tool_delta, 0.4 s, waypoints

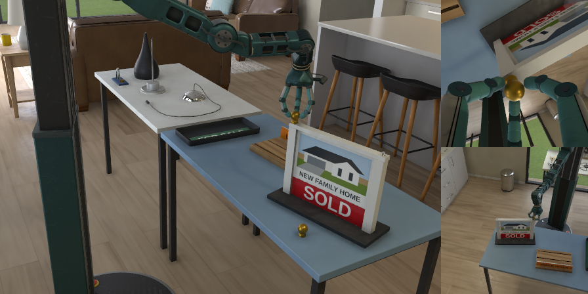R 273 572 1547, -5 96 -27, -22 -28 -94, 33, tips 0 -25 151, 21 12 151, -22 12 152. Base. Camera 890, 1 41 91, 100 -3 0

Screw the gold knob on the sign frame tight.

R499501500500529399505t500498501i502501500m497501501 B500500500
